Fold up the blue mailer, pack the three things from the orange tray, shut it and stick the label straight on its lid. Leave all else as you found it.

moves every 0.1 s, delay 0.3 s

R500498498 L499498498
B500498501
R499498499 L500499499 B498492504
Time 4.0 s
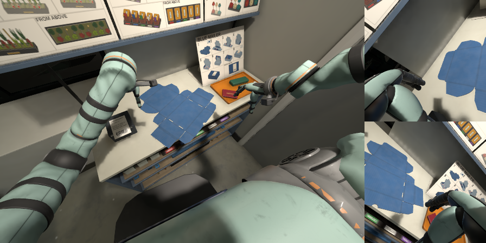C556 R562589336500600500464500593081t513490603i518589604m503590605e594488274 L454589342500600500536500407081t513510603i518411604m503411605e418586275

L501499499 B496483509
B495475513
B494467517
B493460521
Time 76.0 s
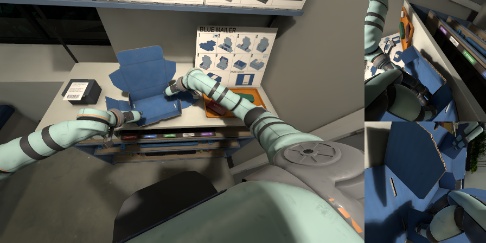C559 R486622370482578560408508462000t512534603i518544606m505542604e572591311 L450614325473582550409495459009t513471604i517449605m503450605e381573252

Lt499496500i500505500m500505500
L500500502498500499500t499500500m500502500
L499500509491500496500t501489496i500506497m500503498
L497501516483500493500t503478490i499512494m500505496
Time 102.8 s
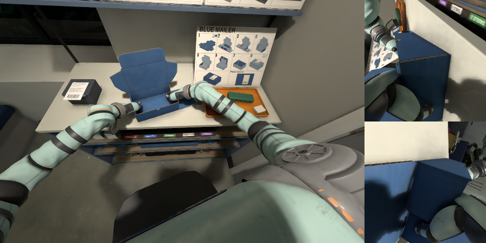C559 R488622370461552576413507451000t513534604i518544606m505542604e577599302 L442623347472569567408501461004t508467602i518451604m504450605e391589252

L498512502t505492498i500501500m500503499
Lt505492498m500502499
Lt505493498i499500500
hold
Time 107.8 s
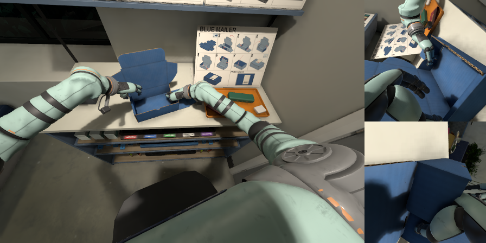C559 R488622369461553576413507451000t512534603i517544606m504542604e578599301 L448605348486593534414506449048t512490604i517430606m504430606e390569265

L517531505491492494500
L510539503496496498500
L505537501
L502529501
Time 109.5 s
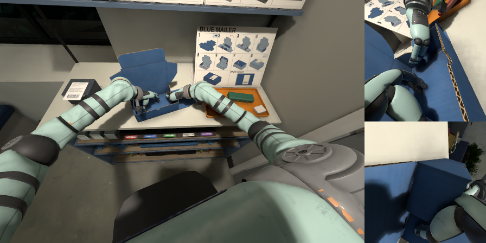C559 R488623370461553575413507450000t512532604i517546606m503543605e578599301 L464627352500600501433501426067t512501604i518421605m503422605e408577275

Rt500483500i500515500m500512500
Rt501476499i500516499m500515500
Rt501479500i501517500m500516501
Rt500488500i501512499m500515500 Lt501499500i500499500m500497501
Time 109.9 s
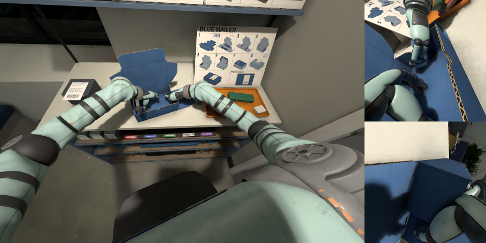C559 R488623370461553575414507450012t512527604i517552606m503550605e577599301 L464627352500600501433501426066t512500605i518421606m504423605e408577274

Rt500497501m500511500 Lt501495500i500502500m500500501
Lt500492500i500504500m500502500
Ri500501500
R500497500 Lt500493501m500501500
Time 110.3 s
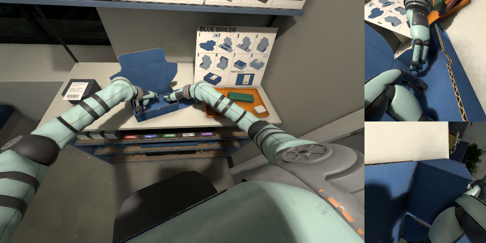C559 R488623370461553575414507450052t513505604i518571605m503569605e578599301 L464627352500600501433501426067t513500605i518420606m504423605e408577274

R499489501 Lt500495500
R499477500 Lt500496500i500501500m500500501
R502465496 Lt500497500
R506463494497506502500 Lt500498501i500499500m500499501
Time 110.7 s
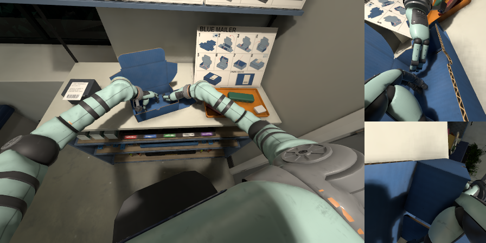C559 R488622369461553575414507450054t513506605i518573605m503572605e578599301 L464627352500600501433501426064t512500604i518423606m504423605e408577274

R511472495491516504500e506500496
R514482498487523506500e500509490 Lt500499500
R514490500485527506500e494514489
R513494501485528506500e489516489
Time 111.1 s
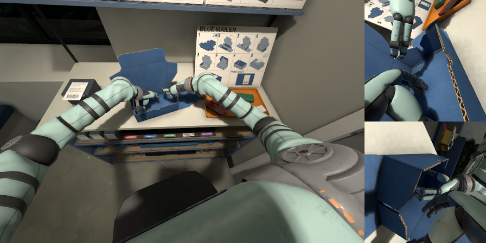C559 R490608368465554576410504456054t513506605i518573605m503572605e581595303 L464627352500600501433501426064t512500604i518423605m504423605e408577274

R513496502485528506500e485516491
R512497502485528506500e481514493
R512498503485528506500e478512496
R511497503485528506500e475510499
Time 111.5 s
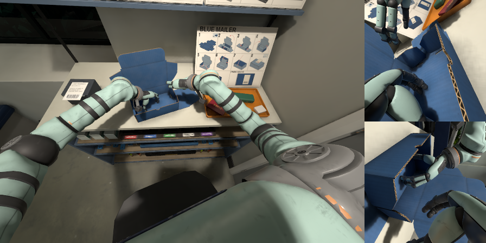C559 R497605368490569572401489496054t513506605i518572605m503573605e580600299 L464627352500600501433501426064t512500604i518423605m504423605e408577274

R510498503484528506500
R510499504484528505500
R511500505484528505500
R510500505485528505500
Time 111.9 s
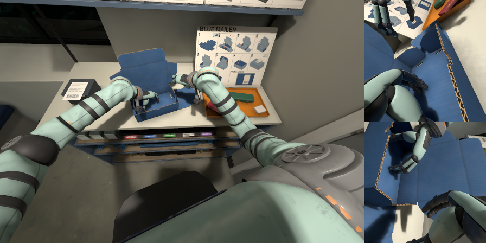C559 R503604368509584554410484540054t513506605i518572605m503573605e571605296 L464626352500600501433501426064t512500604i518423605m503423605e408577274

R510500505485528505500
R510500505484528506500
R510500506484528506500
R511501506484528505500e470492508
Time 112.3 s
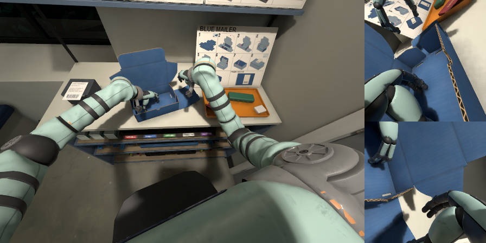C559 R509605370518595527437490577054t513506605i518572605m503573605e559607298 L464626352500600501433501426064t512500604i518423605m503423605e408577274

R511502505484527505500e478489510
R512502506485527505500e486487513
R513502506485527505500e490486515
R513501506486526505500e486487512
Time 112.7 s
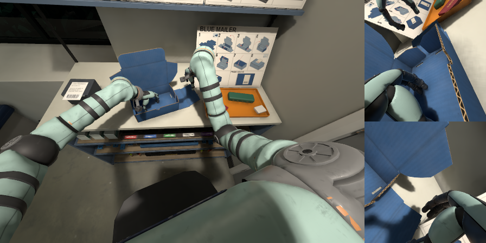C559 R514606371512599496475507597054t513506605i518572605m503573605e546605300 L464627352500600501433501426064t512500604i518423605m504423605e408577274

R511500505488522505500e481488509
R507500503491515503500
R503500501496507501500
hold
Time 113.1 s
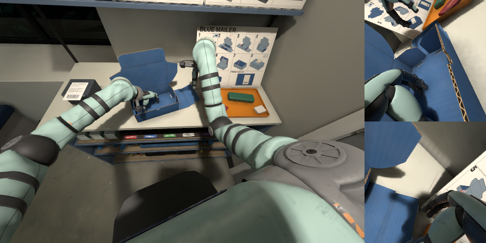C559 R519607373497596472512528595054t513506605i518572605m503573605e539600306 L464627352500600501433501426064t512500604i518423606m504423605e408577274

hold
hold
hold
hold
R500499501
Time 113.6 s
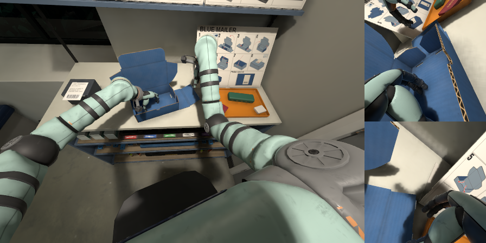C559 R520607373492594467521534592054t513506605i518572605m503573605e535598307 L464627352500600501433501426064t512500604i518423605m504423605e408577274

hold
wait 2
R505512503494502507500
R510526506487503515500
R509531506486502519500
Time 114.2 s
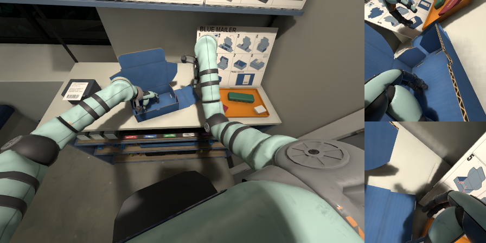C559 R520607374492594467521534592054t513506605i518572605m503573605e535598307 L464627352500600501433501426064t512500604i518423605m504423605e408577274

R504529503488500519500
R495519498491500514500
R487508495495501508500
R482502493497501503500e499502498
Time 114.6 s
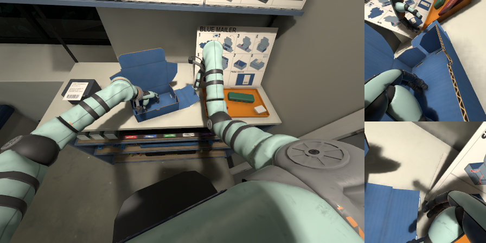C559 R523616375474585454515551585054t513506605i518572605m503573605e539597309 L464627352500600501433501426064t512500604i518423605m504423605e408577274

R480500491499501499500e502503498
R480499491500502496500e501504497
R481498491501501493500e499502498
R486494494502500494500e499500500
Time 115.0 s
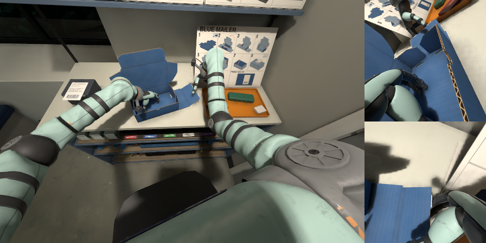C559 R518622374462575446508561579054t513506605i518573605m503573605e540597309 L464627352501600501433501426064t512500604i518423606m504423605e408577274

R492489497502500496500e499497502
R494486497502500495500e500496504
R493483496503500494500e501495505
R492481496504500492500e499495505
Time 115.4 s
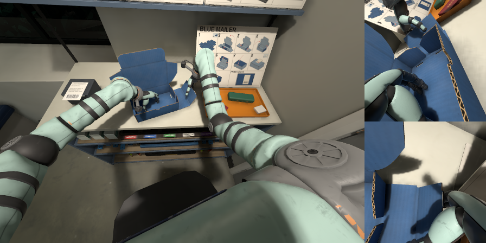C559 R510621370468579448514558580054t513506605i518573605m503573605e539598308 L464627352501600501433501426064t512500604i518423606m503423605e408577274

R490478495505500490500e496493506
R488475495505500491500e500490509
R485473494505499494500e522481520
R483476491504499495500i500498501e532474525
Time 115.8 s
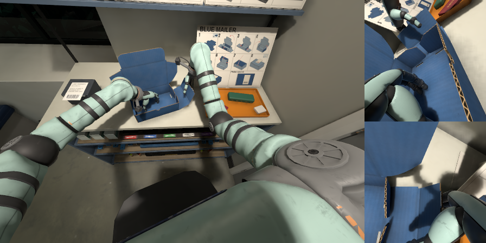C559 R508614369475584452520553582054t513506605i518573605m503573605e539597309 L464627352501600501433501426064t512500604i518423606m503423605e408577274

R481479489503500496500e523471523
R477484488502500498500e509474518
R473489487501498500500i500497500e500480513
R474495487500494500500e494488507
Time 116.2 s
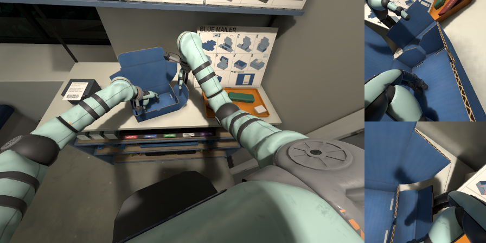C559 R501604367486590459525543587055t513506605i518574605m503573605e546589316 L464627352500600501433501426064t512500604i518423605m504423605e408577274

R478500488500491500500e491495502
R487501493500493501500e494500499
R496500497i501500500
Rt500504500i501498500m500498500
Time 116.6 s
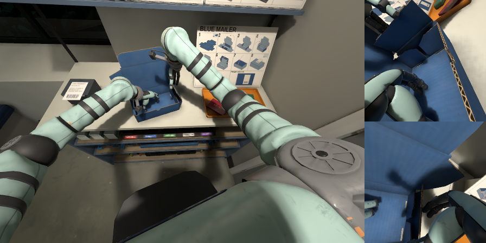C559 R491600362491592461523540589054t513506605i517573606m503573605e548580322 L464626352501600501433501426064t512500604i518423605m504423605e408577274

Rt500509500i501495500m500497500
R500499500499499500500t500510499i500493500m500496500
R501500500499490500500t500504500i500497500m500499500e502500500
R503501500500480500500t500506499i500495499m500496499e508499501
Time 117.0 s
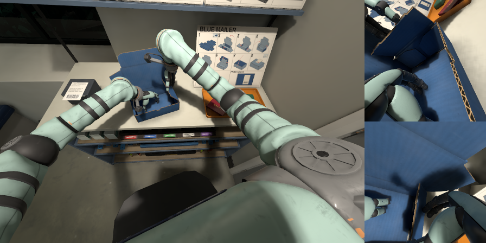C559 R488601360492592461517540590054t513507605i517573606m503572605e547580322 L464627352500600501433501426064t512500604i518423605m503423605e408577274

R504502500500474500500t500506499i500494499m500494499e509500500
R504502501500470500500t500508499i500493500m500494500
R505502502501469501500t500508499i501493500m500495500
R505502502501469501500t499495501i501501501m500501501
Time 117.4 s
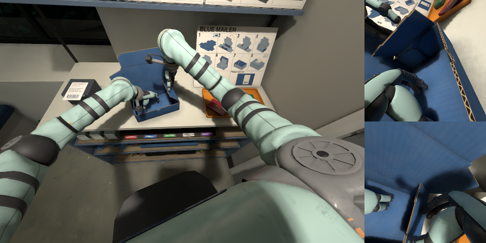C559 R488601360499591460504540591043t513514605i517568605m503569605e549579322 L464627352501600501433501426064t512500604i518423605m504423605e408577274

R505501502501469501500
R504501502501473501500i501506501
R502501501501485500500i501505500
Ri501505500
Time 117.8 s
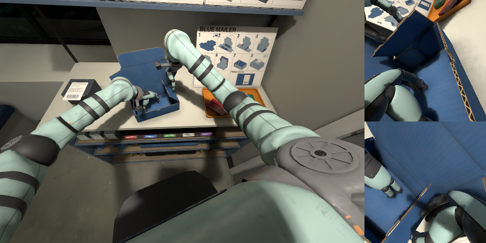C559 R491602361516592464462539584029t513521604i517561605m503563605e550582321 L464627352500600501433501426064t512500604i518423605m504423605e408577274

Ri500505500
R500499500500500500500i500506500 L500499500500500500500
hold
Li500499500m500498500
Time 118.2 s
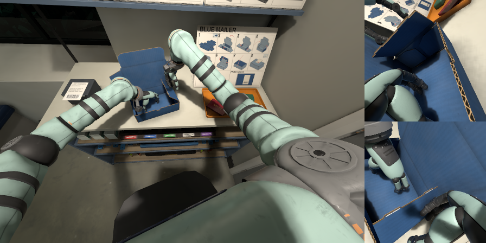C559 R492602362523593471442538572038t512514605i518564605m503565605e551583320 L464627352500600501433501426064t512500604i518423605m503423605e408577274

hold
hold
R499499497500499500500 L498503497
R499499497500496500500 L497505495499500501500
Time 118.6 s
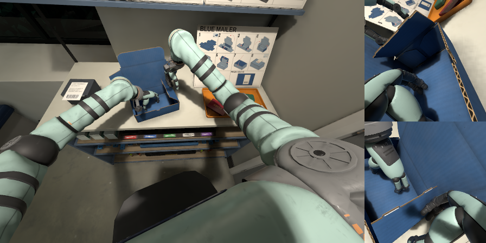C560 R493602362523593471442538572040t512513605i518566605m503565605e551583320 L464626352501600501433501426064t512499604i518422606m504423605e408577273

R501501498503487503500
R503503500508479508500 L498506497
R505505500512478514500i501501500
R506506500514480518500
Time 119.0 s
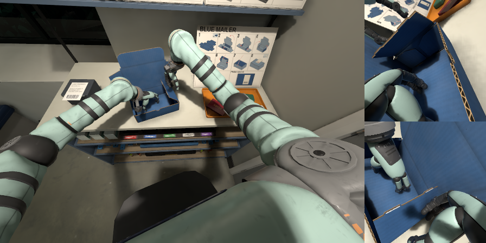C559 R493602362524593473438537569041t512513605i517568605m503565605e551583320 L464627351500600500433500425065t512498604i518421605m503421604e408577273

R506507501515481519500i501500500
R506508501516482519500
R506508502516482519500e510528469
R506508502516482520500
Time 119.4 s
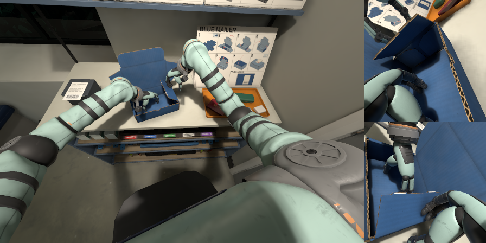C559 R494605363508600497414508550041t512513605i518567605m503565605e557593313 L464627351500600500433500425065t512498604i518421605m503421604e408577274

R504508503516482520500i501500501
R503508504516483520500
R503509505516483519500
R502509505516482519500e489508491
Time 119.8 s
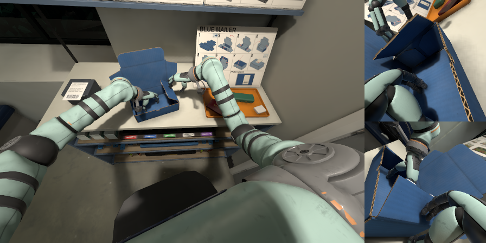C559 R496608364476595519407472522040t512513605i518567605m503565605e563604300 L463627351500600500433500425065t512498604i518421605m503421604e408577274

R501509505516482519500i500499500
R499509504515484515500
R491507499513490502500i500497500
R484505494510496490500
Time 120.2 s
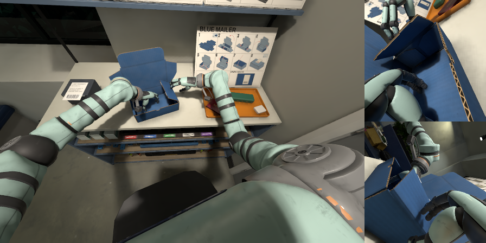C559 R496610367443577529418444487041t512513605i518568606m503565605e561609294 L463627351500600501433500425065t512498604i518421605m503421604e408577274

R483506493508498485500i501497500
R486508494507499484500i501498499
R490511496505500486500
R494512497504500490500
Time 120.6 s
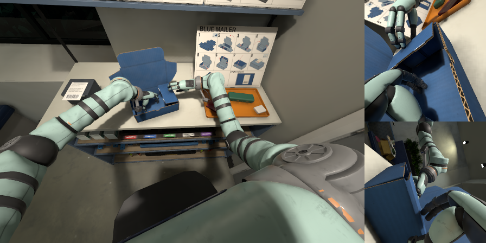C559 R492613366439571534421448467040t512513605i517566606m503565605e557609295 L463627351500600501433500425065t512498604i518421605m503421604e407577274

R497508498502500495500
hold
hold
hold
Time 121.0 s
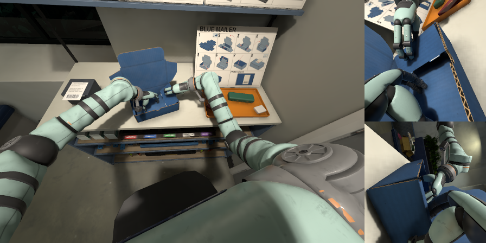C559 R489618365452578539414465464040t512513605i518565605m503565605e557609295 L464627351500600500433500425065t512498604i518421605m503421604e408577274

hold
R500503501504501498500t500505500i500500501m500495500
R501505502506501496500
R501504502506501496500t500505500m500495500
R501502502505501496500t500505500i500499500m501500500
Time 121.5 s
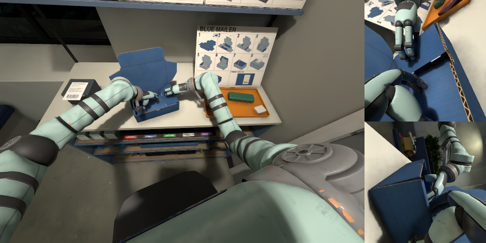C559 R489618365452579539413465464040t512513605i518565605m503565605e557609295 L464627351500600500433500425065t512498604i518421605m503421604e408577274

R501501502504501496500t500505500m500501500
R502501503504501496500t500505500
R501501503504501497500t500505500i500499500
R501501502503500497500t500505500i500499500
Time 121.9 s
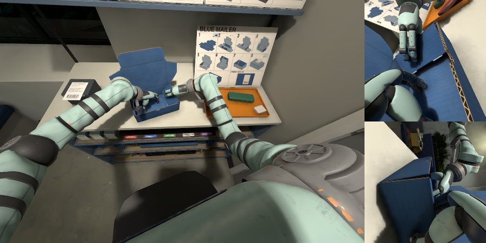C559 R489620366457578546411474462033t513519605i518566606m503561605e557610294 L464627351500600500433500425065t512498604i518421605m503420604e408577274

R501501502503500496500t500505500
R501500502503501496500t500505500
R501500501502501498500t500505500i500499500m500499500e496501499
Rt500505500i499500500
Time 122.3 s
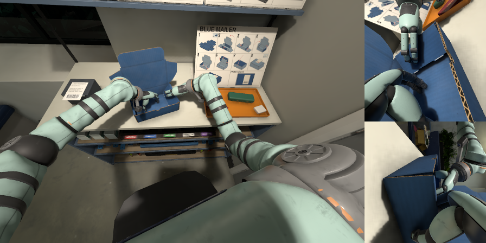C559 R490621367461577551410480462029t513524605i518568606m503563605e557610294 L464627351500600500433500425065t512498604i518421605m503420604e408577274

Rt500501499i499499500
Rt501511496i499492499m500495499
Rt502521490i500484497m500491497
Rt503527486i500480495m500488496
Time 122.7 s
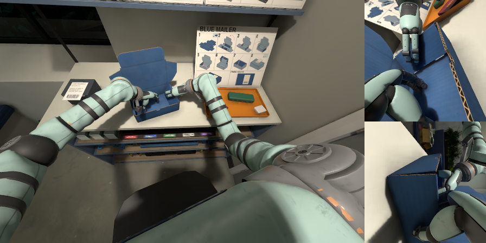C559 R491621367464577553409484462025t513529605i518568606m503564606e556610293 L464627351500600500433500425065t512498604i518421605m503420604e408577274

Ri500485496
Rt504524488i499486497m501491498
hold
hold
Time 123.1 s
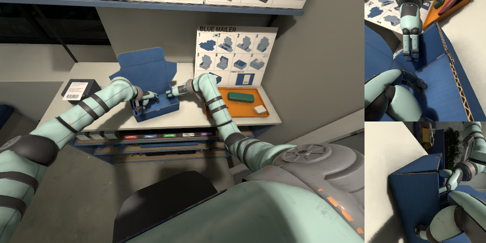C559 R491621368465577553409484462015t513533603i518561605m503560604e556610293 L464627351500600500433500425065t512498604i518421605m503421604e407577273

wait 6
R499496499
R499495499
hold
hold
hold
hold
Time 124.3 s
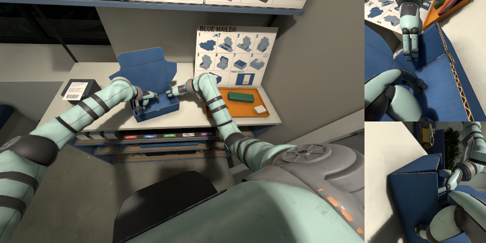C559 R491621367465577553409485462014t513533603i517561605m504559605e556610293 L464627351500600500433500425065t512498604i518421605m503421604e408577273

R499495499
R499494499
hold
R499495498
hold
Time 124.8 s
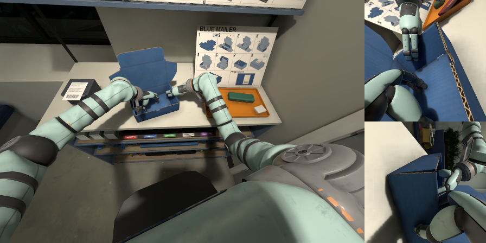C559 R491621367465577553409484462014t514533604i517560605m504559605e557610293 L464626351500600501433501426065t512498604i518421605m503421604e407577273

Rt501525488i500488497m499492497
hold
R499497499499500504500
R500497499497500507500
R500497499496500508500
